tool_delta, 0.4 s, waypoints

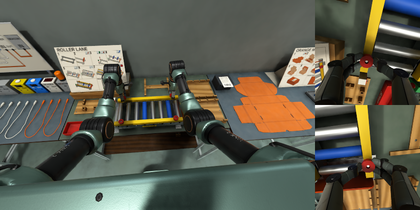R 101 634 505, 0 100 0, -1 0 100, 20, tips 0 -19 144, 12 18 146, -12 18 146. L -233 634 480, 0 100 0, 22 0 -98, 20, tips 0 19 144, 12 -18 146, -12 -19 146. Base. Camera 731, 0 83 55, 100 0 0

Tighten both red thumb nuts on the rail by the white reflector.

R501500499500500556485t500530484i500475489m500475489 L498500499499500592485t500467482i500524489m500527488 B500500500
